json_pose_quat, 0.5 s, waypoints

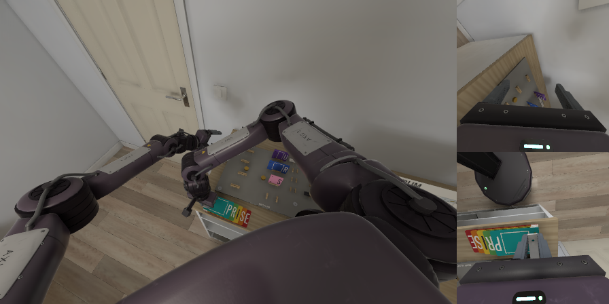R 383 -46 74, -1 -1 -100, 74 68 -1, 19. L 622 -196 184, 23 -80 -55, 5 -56 83, 97. Base. Head -26 52. Camera 126 -34 753, 56 -27 -79, -44 -90 0
{"right": {"position": [0.383, -0.046, 0.074], "rotation": [0.000, -0.402, -0.915, 0.006], "gripper": 0.019}, "left": {"position": [0.622, -0.196, 0.184], "rotation": [0.463, 0.878, 0.078, 0.093], "gripper": 0.097}, "base": [0.000, 0.000, 0.000], "head": [-0.450, 0.899]}

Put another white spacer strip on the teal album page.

{"right": {"position": [0.387, -0.044, 0.069], "rotation": [0.000, -0.401, -0.916, 0.005], "gripper": 0.000}}
